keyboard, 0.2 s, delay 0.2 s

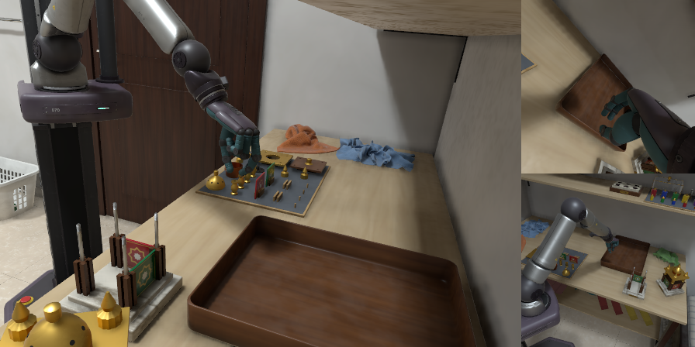R -27 276 722, -3 98 -17, 95 -3 -32, 16, tips 15 32 124, 24 62 125, 6 62 125, -10 40 66, -21 39 59. Camera 472, 3 37 93, 100 -8 0

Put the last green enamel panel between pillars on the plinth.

> d16 f9 w44
